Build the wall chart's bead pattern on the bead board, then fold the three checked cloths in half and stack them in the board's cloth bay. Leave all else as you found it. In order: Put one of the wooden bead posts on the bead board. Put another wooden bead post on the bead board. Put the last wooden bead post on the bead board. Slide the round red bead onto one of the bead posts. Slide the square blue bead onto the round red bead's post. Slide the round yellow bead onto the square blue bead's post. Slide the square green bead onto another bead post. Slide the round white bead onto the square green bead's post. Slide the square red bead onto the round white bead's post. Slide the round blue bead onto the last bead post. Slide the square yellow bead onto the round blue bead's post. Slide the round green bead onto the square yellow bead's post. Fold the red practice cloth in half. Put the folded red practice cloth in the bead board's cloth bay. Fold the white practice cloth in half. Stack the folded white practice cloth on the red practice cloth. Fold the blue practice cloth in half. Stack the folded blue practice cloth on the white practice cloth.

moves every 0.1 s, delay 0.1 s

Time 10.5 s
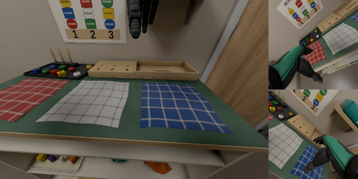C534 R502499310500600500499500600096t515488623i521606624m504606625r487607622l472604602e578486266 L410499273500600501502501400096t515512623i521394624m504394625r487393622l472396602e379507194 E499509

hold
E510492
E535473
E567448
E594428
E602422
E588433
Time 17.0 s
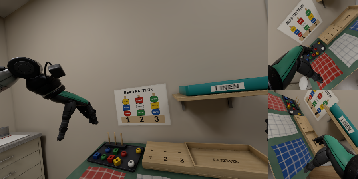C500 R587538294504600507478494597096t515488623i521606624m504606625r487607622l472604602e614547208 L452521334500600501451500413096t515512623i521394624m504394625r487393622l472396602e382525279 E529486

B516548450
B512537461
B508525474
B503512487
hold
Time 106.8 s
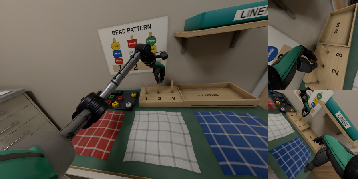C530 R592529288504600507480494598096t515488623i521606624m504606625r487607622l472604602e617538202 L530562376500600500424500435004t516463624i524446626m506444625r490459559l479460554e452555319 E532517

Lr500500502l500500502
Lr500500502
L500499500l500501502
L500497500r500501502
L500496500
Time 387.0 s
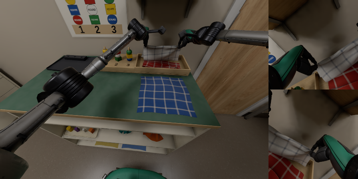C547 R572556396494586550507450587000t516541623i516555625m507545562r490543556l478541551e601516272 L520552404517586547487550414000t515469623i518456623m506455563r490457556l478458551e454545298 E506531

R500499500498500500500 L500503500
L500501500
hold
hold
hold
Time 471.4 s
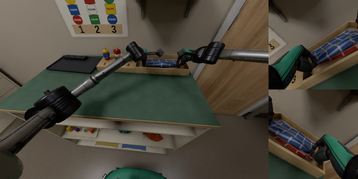C547 R569575373492593535508466594000t513540623i517553624m506545563r490543556l478542551e611516262 L516575382516593533486535407000t515460623i518446624m507455563r490457556l478458551e438560294 E506531

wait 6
R500498500t504520491i503482491m500500501 L500498500t502482492i502518491m500500501r500500501
R500496500t503507497i501495497m500498503r500499502l501499503 L500496500t501495497i500505497m500501505r500501504l500500502
R500494501t502491500i499510500m500500506r500498507l501497505 L500495501t500510501i498491501m500501509r500503509l501503505
R500494500t502485501i498515501m500499506r500498509l500498504 L500495500t500516502i498485501m500501506r500501506l501503507
R500494500t501483501i497517501m500500505l500499503 L500494500t500517502i498483502r500501503e499494502
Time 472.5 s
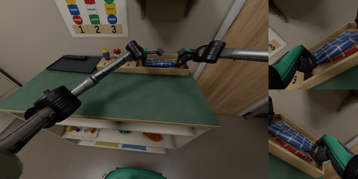C547 R569573374493593535507466594000t515537623i517557624m506544567r490541561l479540555e611516262 L516574382516593533486535407000t515463623i517443624m507456569r490459562l478460554e439559294 E506531

R500495500t500490501i498509501m500500502r500500504l500500502 L500494500t500509501i499491501m500500502r500500502l500500504
R500494500t500497500m500500502 L500494500i499498500l500500502
R500494499i500499500m500500502l500500502 L500494499i500501500m500500502r500500502
R500492499t500501500 L500491499m500500502r500500502
R500491499m500500502l500500502 L500490499
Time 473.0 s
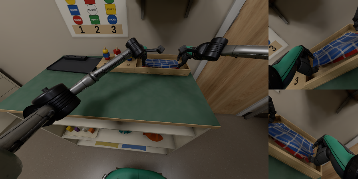C547 R569571374492593535507466594018t515524624i515570625m507543572r490540566l478539558e611515262 L516571382516593533486535407017t515476624i515430626m507457572r490459565l479461560e438557294 E506531

R500489498m500500502 L500489498m499500502
R500488496m500500502l501500501 L500489496
R500487495 L499488495
R499486494 L498487494
R499487494 L499487494
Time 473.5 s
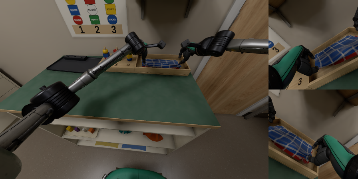C547 R569565372492593535508466594017t515525624i515570625m507543574r490540566l479539559e612513260 L516566380516593533486535407017t515476624i515431626m506457574r490460566l479461560e438556295 E506531

R499489494 L499488495
R500492496 L500492496
R499495497 L500495497
hold
R500499499
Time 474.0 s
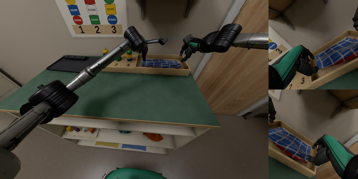C547 R568561370492593535508466594017t515525624i515570625m507543574r490540566l479539559e613511258 L516561378516593533486535407017t515476624i515431626m506457574r490460566l479461560e438554295 E506531

hold
L500499500
Rt500496500i500503500 L500499499t500503500i500498500
R500499498t500490500i500509500 L499498496499500500500t500508500i500492500
R500498495t500485500i500514500 L497497492t500513500i500487500
R500497492t500483500i500517500 L495495487499500500500t500517500i500483500
R500496489499500500500t500482500i500518500 L494493483498500500500t500518500i500482500
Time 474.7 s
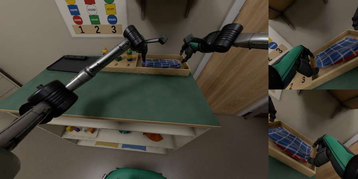C547 R568561369492593535507466594029t515516624i515578625m507543574r490540566l479539559e614511257 L516561377516594532486534407028t515483624i516423626m506457574r490460566l479461560e437554295 E506531

R500495485498500500500t500482500i500516500 L493491478497500501500t500519500i500482500
R500494483498500500500t500482499i500516499 L492489474497500501500t500518499i500483498e487497499
R501493482498500500500i500511498 L489490472496500501500t500513498
R500493481497500501500e506497488 L487490473496500500500i500495498
R500493481e506496487 L484491475496500500500
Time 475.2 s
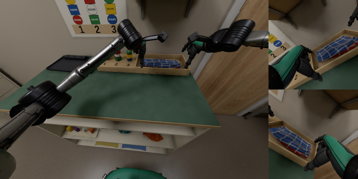C547 R569558362492594533508468594070t515489623i515604624m507543574r490540566l479539559e617511252 L511557365515595528486530406069t515510624i515396624m506457574r490460566l479461560e431554294 E506531

R500494481498499500500 L481492477497499501500
R501494481498499500500 L478493480497499501500
R502495481497500500500 L475495483
R501494481497500500500 L472496485498500500500
R501494481 L469497486498500500500
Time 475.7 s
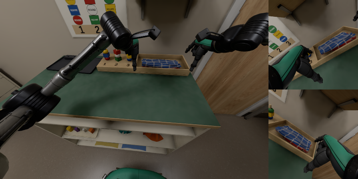C547 R569556352492595529507472596072t515488623i515606623m507543574r490540566l479539559e620510245 L502553354514596524487526404070t515513623i515399625m506457574r490460566l479461560e422555291 E506531

R501494481498499500500 L468497487498500500500
R501495481498499501500 L469496488498500500500
R502495481497500501500 L469497488498500501500
R502496481 L469497488498500501500e473495484
R502496481498500500500e506510488 L469497487
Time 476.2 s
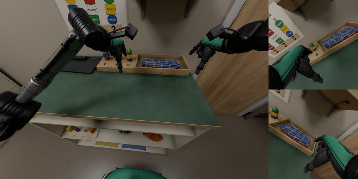C547 R569553343491596526507474596072t515488623i515606623m507543574r490540566l479539559e624513238 L487552348514597522487524404070t515513623i515399625m506457574r490460566l479461560e409556284 E506531

R502496480498499500500 L469497487498500500500
R503496480498499500500 L469497488
R503496481498499500500 L468497488498499500500
R503497481498500500500 L468497488498499500500
R503496481498500500500 L469497487
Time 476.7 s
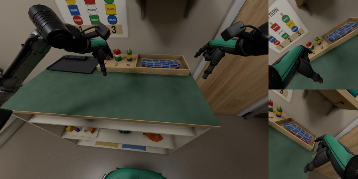C547 R571551333490597523506478597072t515488623i515606623m507543574r490540566l479539559e627517230 L470550341514597519487521403070t515513623i515399625m506457574r490460566l479461560e395553274 E506531

R503496481498500500500 L469497488498500500500
R502496482498499500500 L470497488
R502497484498499500500 L474497490
R502497487498500500500 L479498492499500501500
R501498490 L485498494
